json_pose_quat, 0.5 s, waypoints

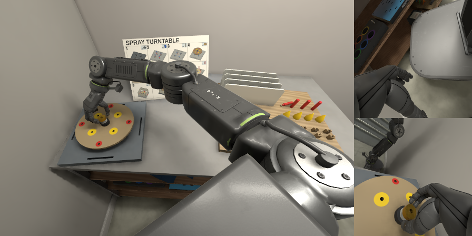R 585 31 925, 0 0 -100, -28 96 0, 36, tips 13 15 104, 20 64 105, 5 64 105, -8 34 55, -18 33 50. L 110 258 432, -30 35 -89, -57 68 46, 81, tips 13 10 103, 18 -89 104, 3 -90 105, -11 -90 102, -24 -88 86. Base. Head -32 52. Camera 117 -39 1376, 52 -33 -79, -53 -85 0
{"right": {"position": [0.585, 0.031, 0.925], "rotation": [0.002, 0.143, -0.990, -0.001], "gripper": 0.036, "thumb": [0.013, 0.015, 0.104], "index": [0.020, 0.064, 0.105], "middle": [0.005, 0.064, 0.105], "ring": [-0.008, 0.034, 0.055], "little": [-0.018, 0.033, 0.050]}, "left": {"position": [0.110, 0.258, 0.432], "rotation": [0.084, 0.334, -0.912, -0.224], "gripper": 0.081, "thumb": [0.013, 0.010, 0.103], "index": [0.018, -0.089, 0.104], "middle": [0.003, -0.090, 0.105], "ring": [-0.011, -0.090, 0.102], "little": [-0.024, -0.088, 0.086]}, "base": [0.000, 0.000, 0.000], "head": [-0.562, 0.903]}

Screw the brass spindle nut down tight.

{"right": {"position": [0.585, 0.032, 0.925], "rotation": [0.002, 0.143, -0.990, 0.000], "gripper": 0.009, "thumb": [0.013, 0.021, 0.104], "index": [0.020, 0.056, 0.105], "middle": [0.005, 0.058, 0.105]}, "left": {"position": [0.110, 0.258, 0.431]}}
